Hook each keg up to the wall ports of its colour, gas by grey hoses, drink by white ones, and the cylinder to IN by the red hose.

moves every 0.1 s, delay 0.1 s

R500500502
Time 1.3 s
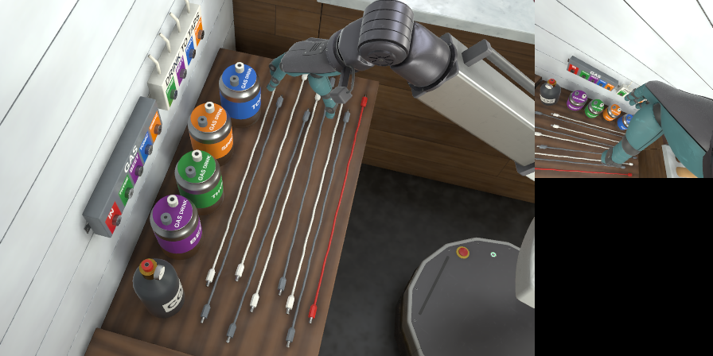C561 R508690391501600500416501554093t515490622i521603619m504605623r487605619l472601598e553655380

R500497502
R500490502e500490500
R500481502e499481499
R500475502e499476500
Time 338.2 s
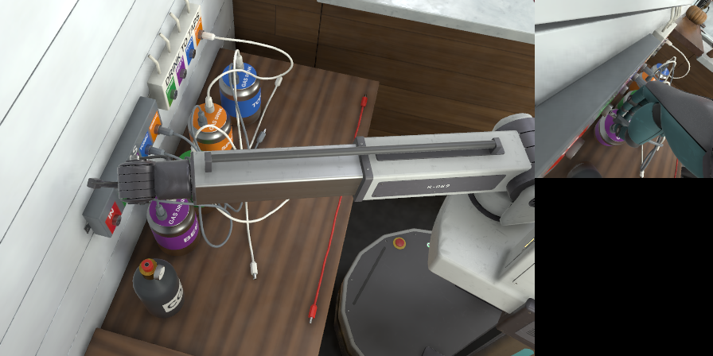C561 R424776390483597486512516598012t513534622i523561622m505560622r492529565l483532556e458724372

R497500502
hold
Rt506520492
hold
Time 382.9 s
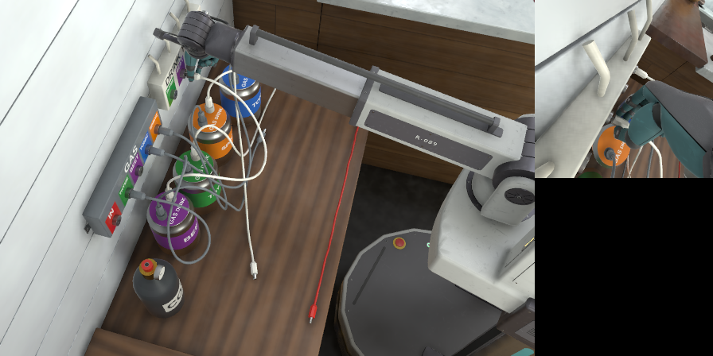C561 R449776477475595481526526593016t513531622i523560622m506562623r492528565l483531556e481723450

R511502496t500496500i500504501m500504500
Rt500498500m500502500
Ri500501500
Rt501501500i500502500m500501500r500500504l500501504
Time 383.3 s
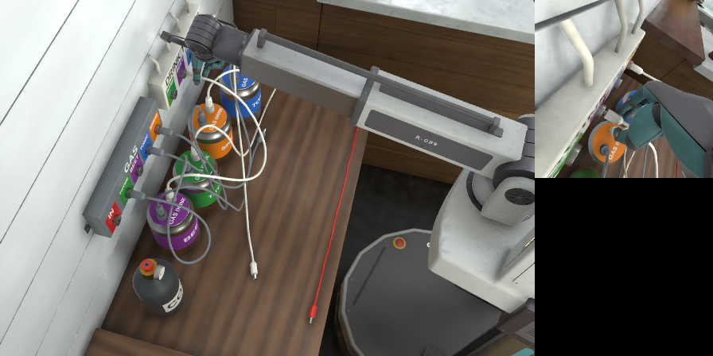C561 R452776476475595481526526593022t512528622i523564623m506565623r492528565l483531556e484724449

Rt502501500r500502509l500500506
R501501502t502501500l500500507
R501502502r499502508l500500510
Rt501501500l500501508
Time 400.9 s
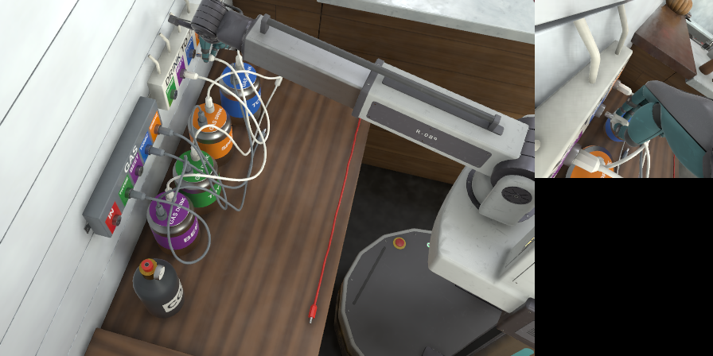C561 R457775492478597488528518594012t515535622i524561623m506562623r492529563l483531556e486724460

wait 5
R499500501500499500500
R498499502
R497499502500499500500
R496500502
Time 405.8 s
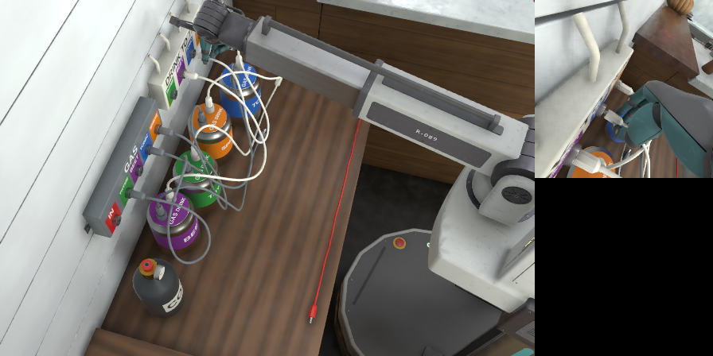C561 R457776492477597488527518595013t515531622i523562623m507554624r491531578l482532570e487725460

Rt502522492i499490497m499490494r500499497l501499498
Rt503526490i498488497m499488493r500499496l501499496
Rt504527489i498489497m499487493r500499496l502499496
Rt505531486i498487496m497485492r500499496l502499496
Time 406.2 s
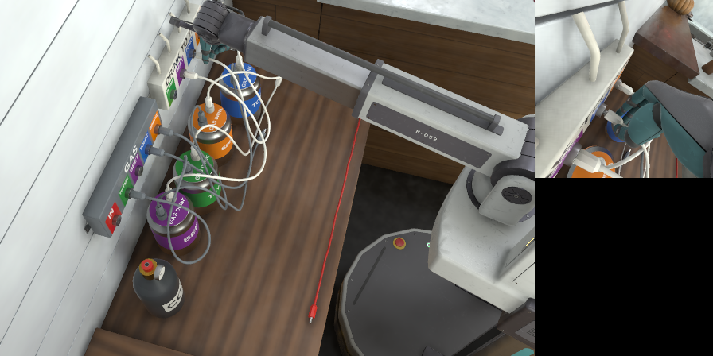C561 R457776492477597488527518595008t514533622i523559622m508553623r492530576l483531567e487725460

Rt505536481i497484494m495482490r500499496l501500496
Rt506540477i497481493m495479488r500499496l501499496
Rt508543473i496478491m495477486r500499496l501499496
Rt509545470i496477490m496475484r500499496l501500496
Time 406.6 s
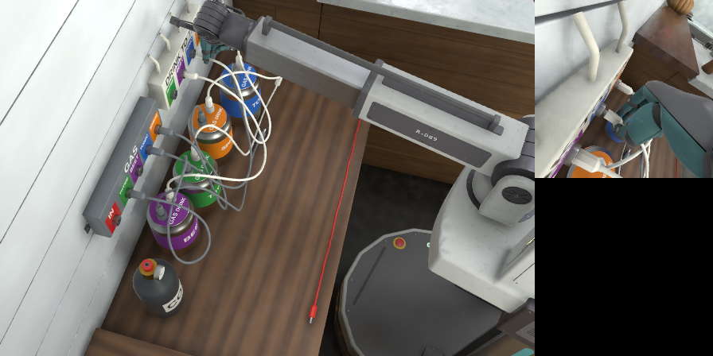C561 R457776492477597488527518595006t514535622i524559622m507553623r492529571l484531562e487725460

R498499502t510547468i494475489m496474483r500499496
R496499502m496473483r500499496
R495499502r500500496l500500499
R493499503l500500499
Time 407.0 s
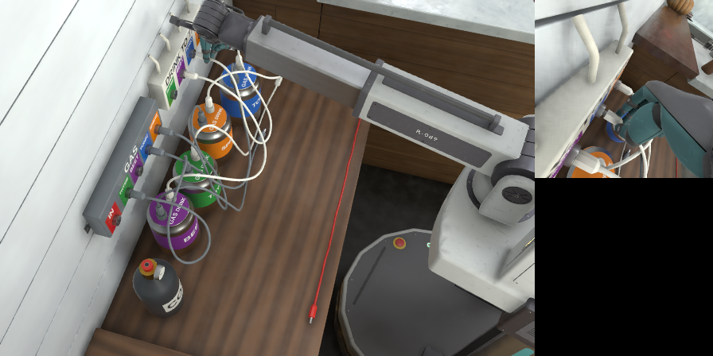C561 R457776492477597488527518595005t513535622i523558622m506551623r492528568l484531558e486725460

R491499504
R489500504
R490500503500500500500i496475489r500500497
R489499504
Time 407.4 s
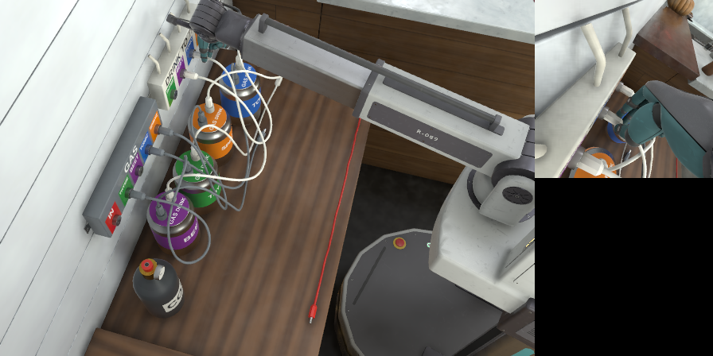C561 R455775493478597488527518595005t513534622i522558622m506551623r492528566l484531557e484724461

R490499503
R492499502t511549467r500501498
R496500501
R498500501
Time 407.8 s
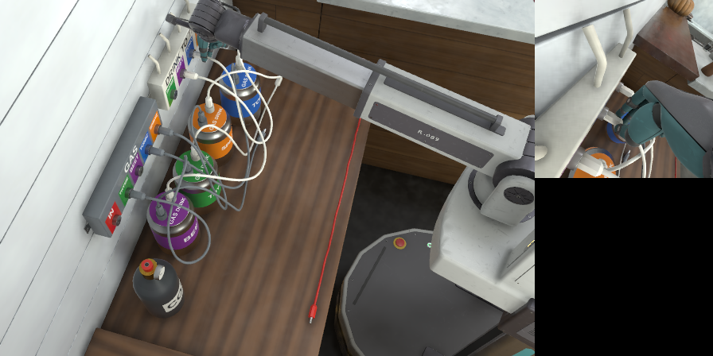C561 R455775493478597488527518595005t513534622i524557622m506551623r492528565l484531556e484724461

hold
hold
R498500500t510547469i495476489m496475483
R499500500t506533483i497487495m498488491r499500503l500500502
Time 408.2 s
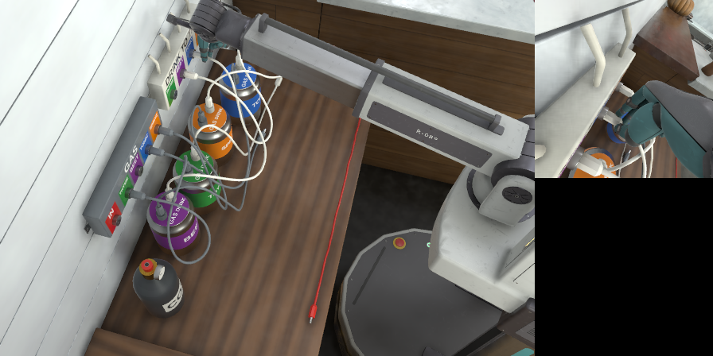C561 R456775493478597488527518595005t513534622i524557622m506551623r492529565l484531556e485724461

R500500500t503508496i499502500m500507498r499501509l500500508
R500500500t502495500i500509501m499515500l499501510
Rt502493500i500508501m498515500
R501500501t502492500i500507500r500501503
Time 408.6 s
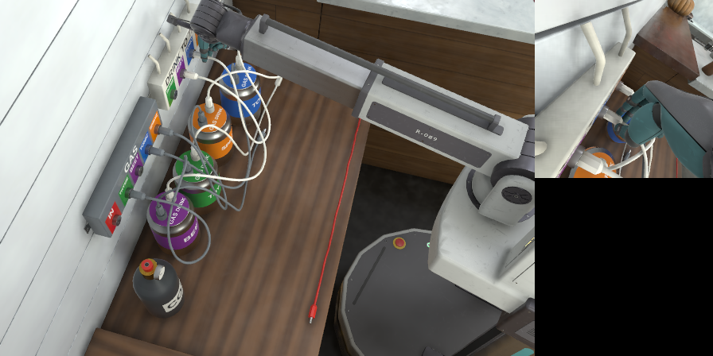C561 R455776493477597488527518595015t514533622i523563623m507561623r491529573l483531564e485724460

Ri500502500m500503500r500501503l500501502
Rt500499500r500501503l500501502
Rl500501505
Rm500499500
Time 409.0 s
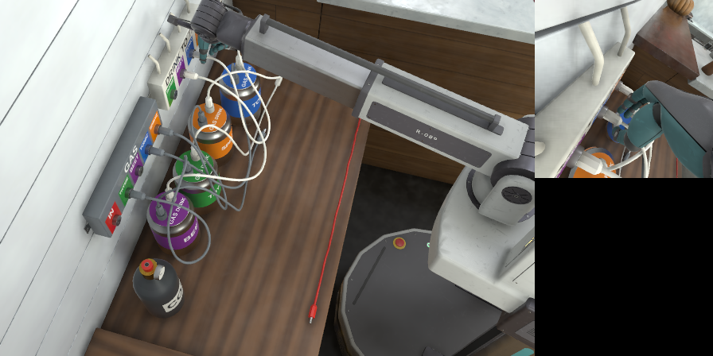C561 R456776493477597488527518595025t515527622i523567623m506567623r491531577l482532567e485724460

R501499501t500499500i500502500m500501500l500500503
R504493501501500501500
R508486501501499502500i500501500
R515477500499491501500m500501500
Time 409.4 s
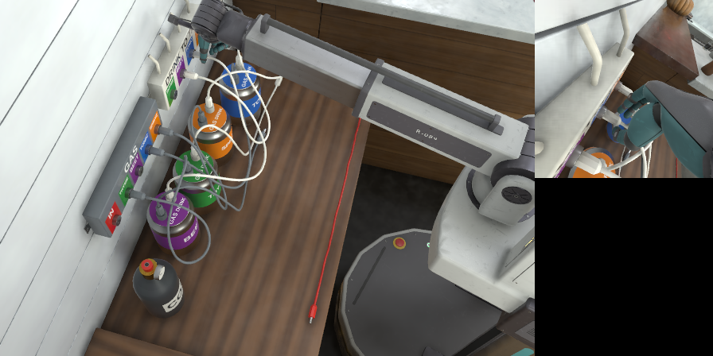C561 R457774493476597489527517595027t515527622i523569623m506568623r491531578l482532570e488722460

R522470499497482500500
R528467498497475499500
R533471497498472499500
R540483500498471498500
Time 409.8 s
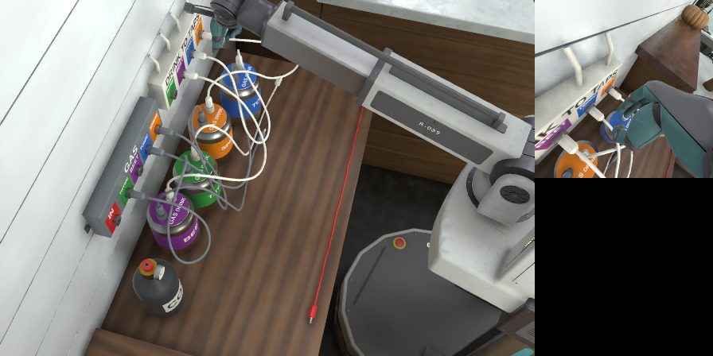C561 R467761491481596480499520598027t515527622i523568623m506569623r491531578l482532570e504711462

R547495506499470498500
R549501510500470498500
R549503511501471499500
R549504513503472500500
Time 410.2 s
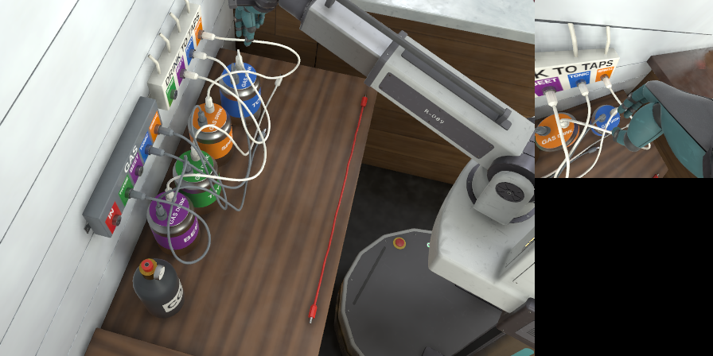C561 R487759493493596474458521588027t515527622i523568623m506569623r491531578l482532570e527710469

R548504516505473501500
R544504519506474501500
R539504520507477501500
R527503517506484501500
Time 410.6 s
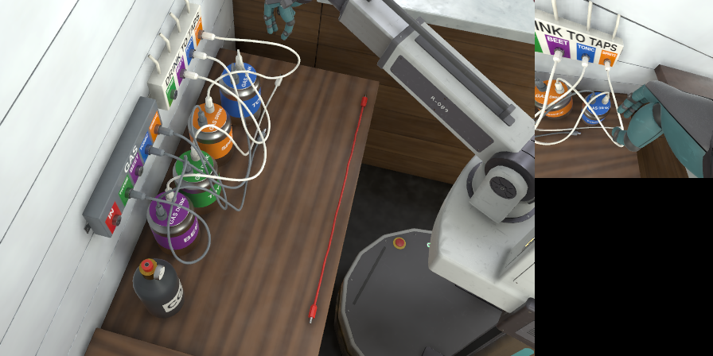C561 R507760500500598480427514567027t515527622i523568623m506569623r491531578l482532570e548713477

R516502512504491501500
R506502507501496500500
R501501503
R500500501500500500500
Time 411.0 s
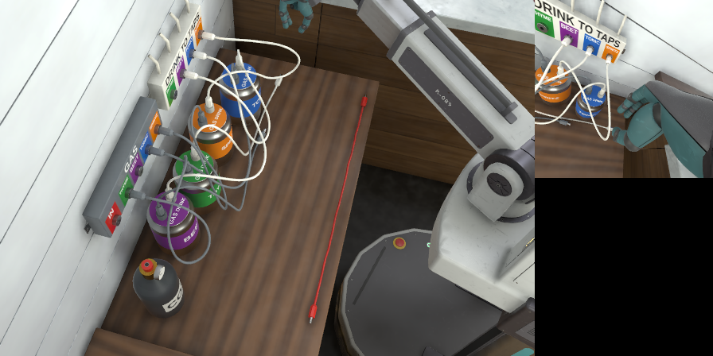C561 R513761504501599484419510558027t515527622i523568623m506569623r491531578l482532570e552714480

hold
B500501500
B498507500
B494519500
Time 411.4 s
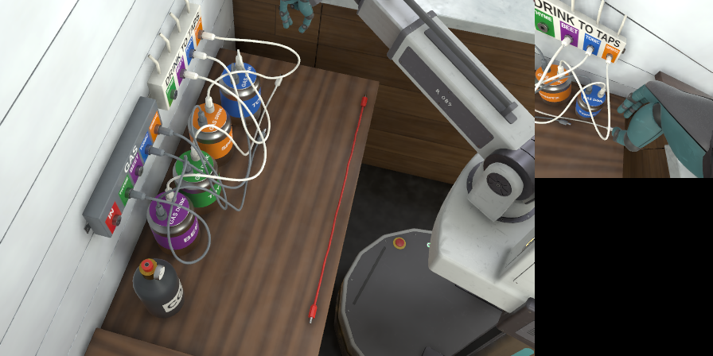C561 R513761504501599484419510558027t515527622i523568623m506569623r491531578l482532570e552714479

B490532500
B488541500
B487544501
B487542501
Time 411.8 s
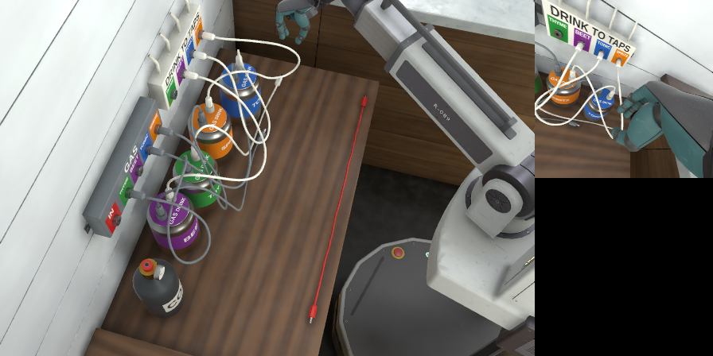C561 R510761492501599484419510558027t515527622i523568623m506569623r491531578l482532570e549714468

B489534500
B493522500
B498510500
hold
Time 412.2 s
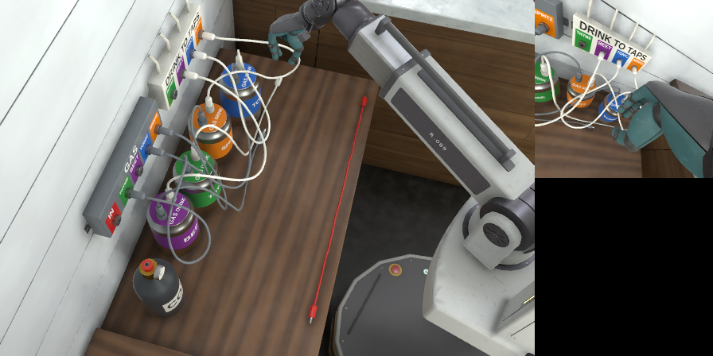C561 R505761476501599485419510558027t515527622i523568623m506569623r491531578l482532570e545714453

hold
R499500500
hold
hold
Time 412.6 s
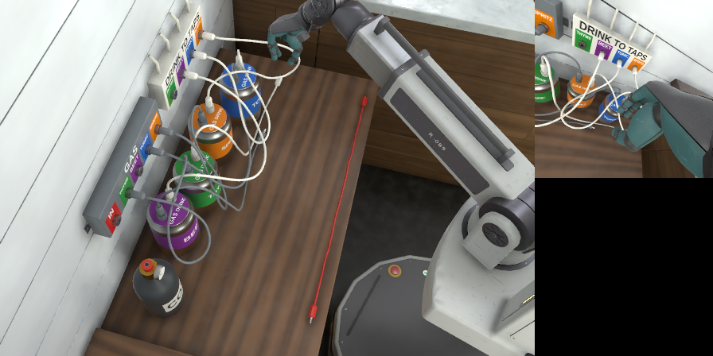C561 R505761477501599484419510558027t515527622i523568623m506569623r491531578l482532570e544714453

hold
R500501501
R501506501499500501500
R503514500497501502500
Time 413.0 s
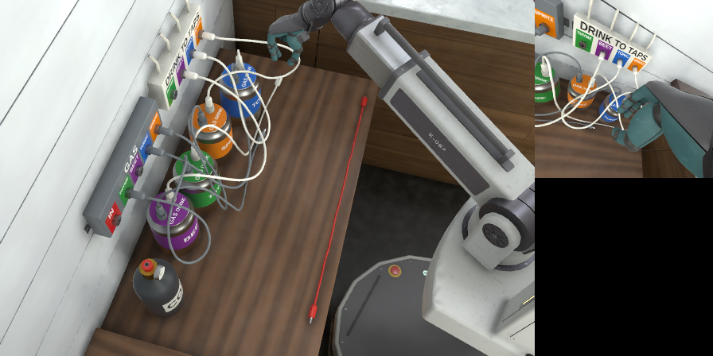C561 R505762477500599484419510558027t515527622i523568623m506569623r491531578l482532570e545715453

R507529499494502504500
R511544499491502506500
R513554499489503508500
R512558499489505508500
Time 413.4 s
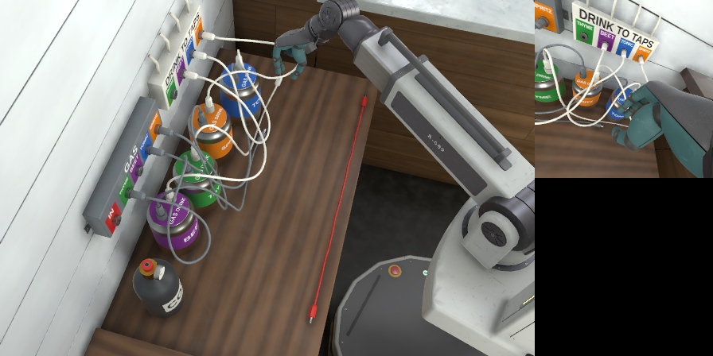C561 R509779476491596472420510560027t515527622i523568623m506569623r491531578l482532570e552730455

R510559499489505508500
R508560499489505508500
R504560499491505507500
R499560498494505506500
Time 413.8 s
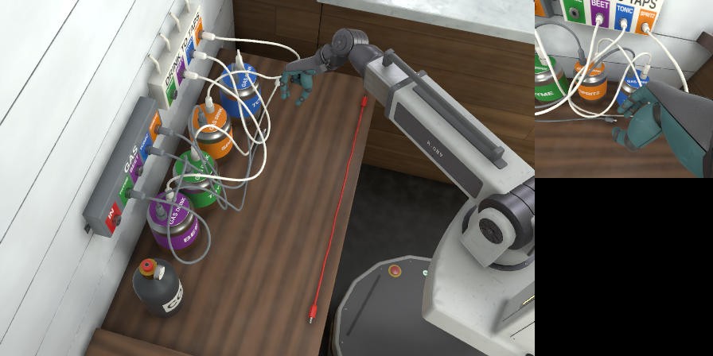C561 R512804474478588459424510564027t515527622i523568623m506569623r491531578l482532570e559754458

R492560499498503505500
R485557500503500504500
R475550501511495502500
R467542501518490499500
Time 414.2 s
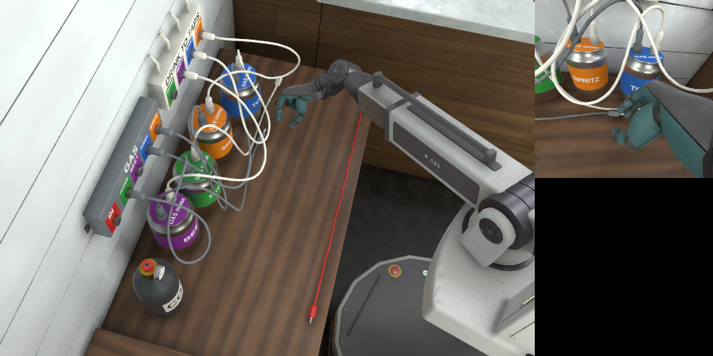C561 R506828474472589463423503564027t515527622i523568623m506569623r491531578l482532570e556776458

R464529502523487497500
R466516503525486496500
R474506503520488496500
R481502502514491497500
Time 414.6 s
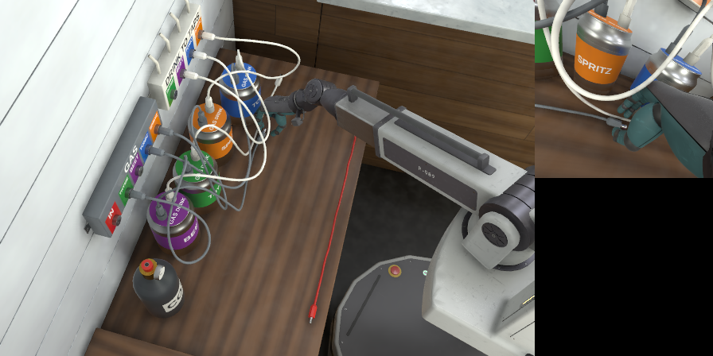C561 R493837476482598488412490547027t515527622i523568623m506569623r491531578l482532570e542783455

R490500501508496498500
hold
hold
R500500501
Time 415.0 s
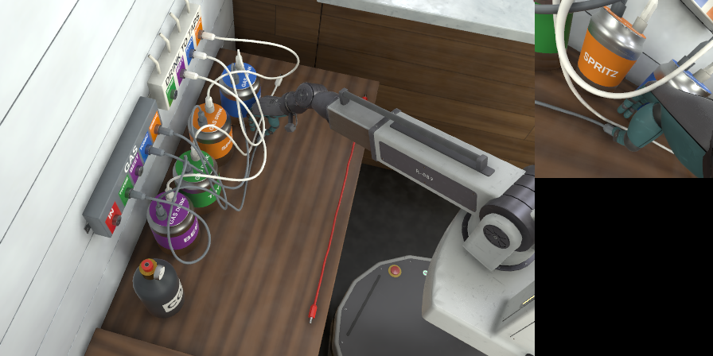C561 R491837476485599494410489543027t515527622i523568623m506569623r491531578l482532570e540782453

hold
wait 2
R501505500498499500500
R502510499496497498500
R502515498495496497500
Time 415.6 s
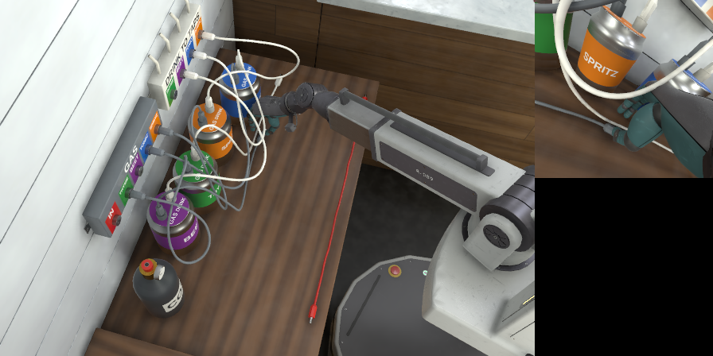C561 R491839476485599492410489542027t515527622i523568623m506569623r491531578l482532570e540784455

R502518499495496497500
R502518499
R501514499499499499500
R500510499
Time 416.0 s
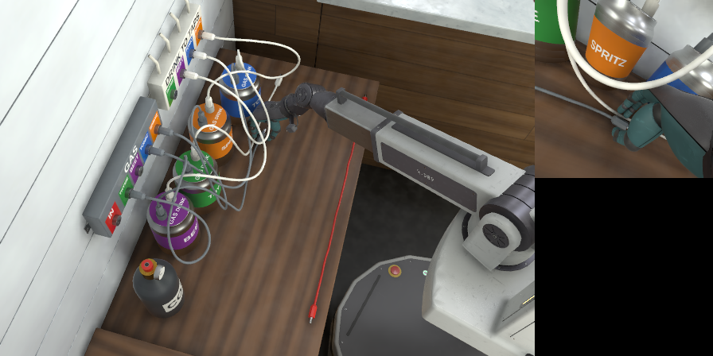C561 R492846475488598486408495539027t515527622i523568623m506569623r491531578l482532570e539789457

R500505500
R500502501
hold
hold
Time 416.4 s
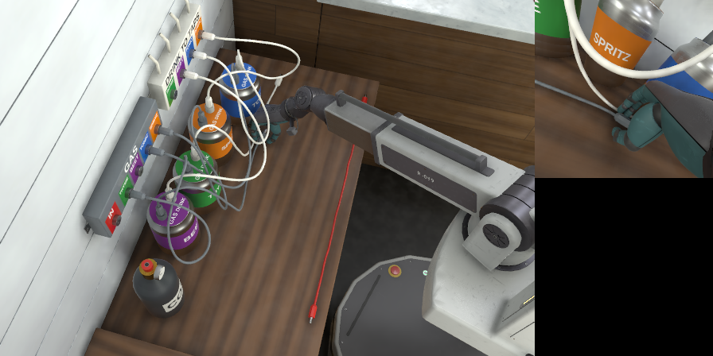C561 R492847475489598486408495539027t515527622i523568623m507569623r491531578l482532570e539790457

R500502501t500503500i500498500m500497500
R501502502t500504500i500497500m500495500
R502501503t500504500i500496500
Rt500504500i500495500m500495500
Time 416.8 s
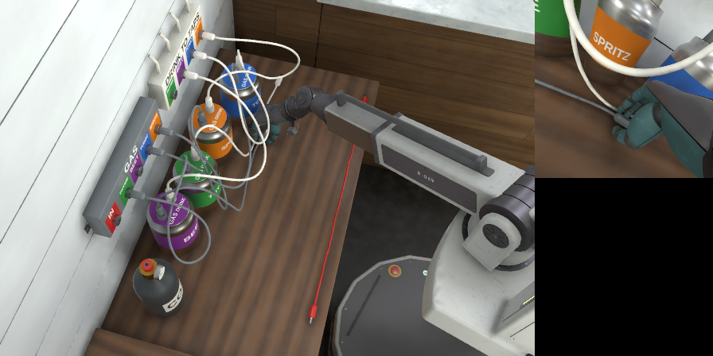C561 R492848476488598486408495539021t515530622i524567623m507565623r491531578l482532570e539790458

R501501502t500503500i500494500m500495500
Rt500503500i500494499m500495500
Rt500503500i499493499m500495500
Rt500499500i499497499m499500500
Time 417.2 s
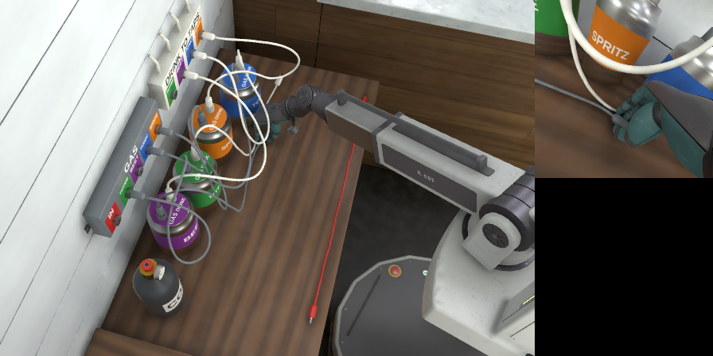C561 R493848476489598486408495539015t515532622i524563623m507560623r491531578l482532570e540790458

Rt501508497i499495499m499495498r500500498l501500499
R500501500t502518494i498491498m499491496r500499496l501499497
R503500500t503524491i498487497m499488495l502499496
R508499499r500499496l502499496
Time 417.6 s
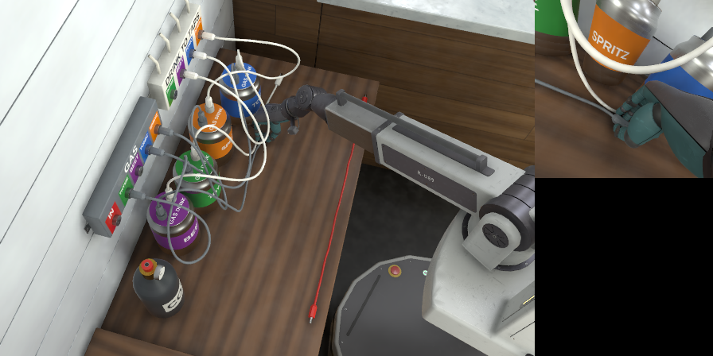C561 R493848476489598486408495539012t515534622i524562623m506559623r492530576l482531568e540790458

R517497497499500500500m500488495r500499496l502500496
R524496496498502499500i498488497r500499496l501499496
R528497495497508497500t503523490r500499496l501499496
R529499494495513495500m499487494r500499496l500499496
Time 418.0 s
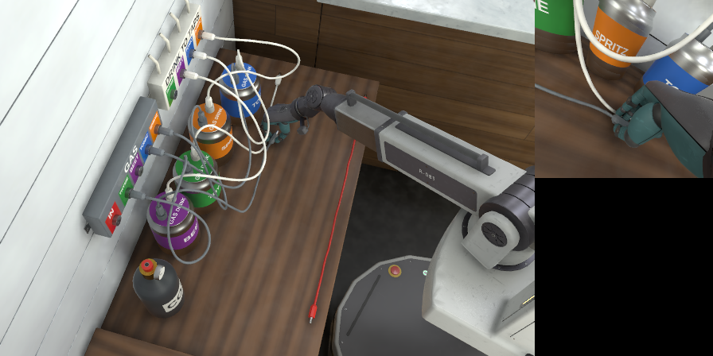C561 R503846474490598484410497543012t515533622i524560622m507559623r492529572l484530562e548788455

R530499493494515494500r500499496
R530499493493516493500r500499496l500500498
R530500493493516493500t503524490i498488496r500499496l501501498
R530500493493515493500
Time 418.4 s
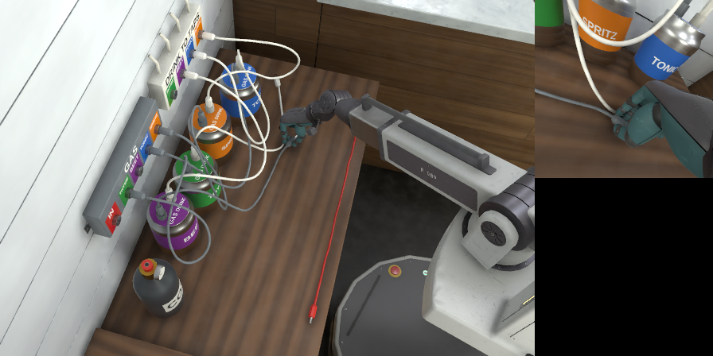C561 R516846470494597477423510562012t515533622i524561622m507559623r492528568l483530559e556785449

R530500493493515493500
R530500493494515493500r500500497l500501499
R530501493494515493500
R530501493494515494500
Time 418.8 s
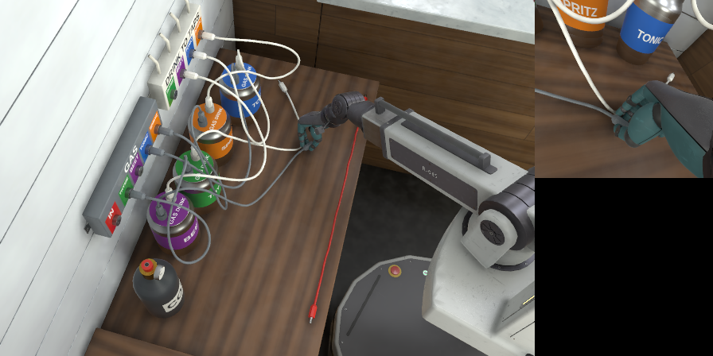C561 R529846467496595469440523576012t515533622i524560622m507559623r492528565l484531556e563782445

R526502493494513494500
R522502494495510495500
R514502496
R508501497499502499500
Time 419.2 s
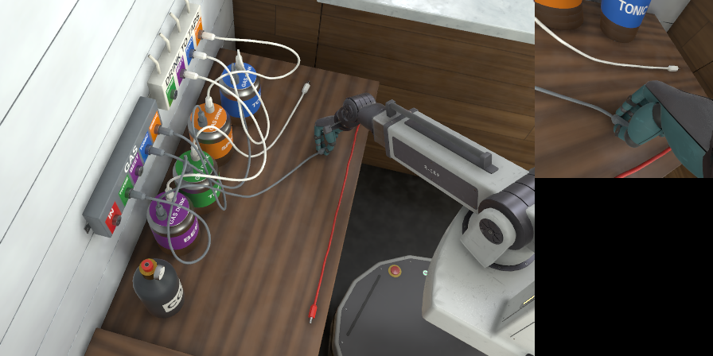C561 R538846464497593463453531583012t515533622i524560622m507559623r492528565l483531556e567781442

R503501499
hold
hold
R500500501
